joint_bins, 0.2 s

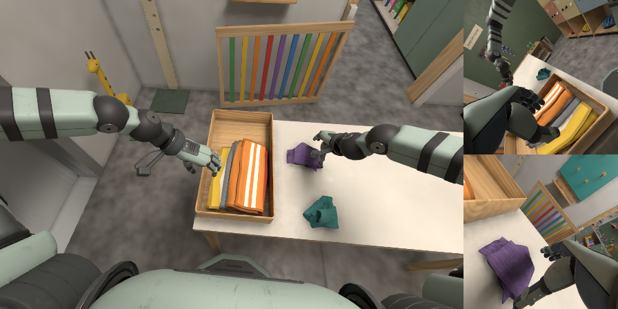R joints 100 53 55 104 34 27 -50, 543 -262 77, 2 1 -100, 100 3 2, 81, tips 13 -11 103, 18 89 104, 3 89 106, -11 90 102. L joints 125 49 43 125 21 -19 -103, 376 106 176, 1 -7 -100, 3 100 -7, 46, tips 13 -10 105, 17 -69 105, 3 -69 105, -10 -69 102. Torso joints 748. Base. Head 5 58. Camera 123 6 686, 52 5 -85, 9 -100 0

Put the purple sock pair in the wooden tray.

128 128 128 128 129 128 130 255 128 128 128 128 128 128 128 128 128 128 128 128 128 128 128 128 128 128 128 147 128 128 128 128 128 128 128 128 128 128 128 128 128 128 128 128 128 128
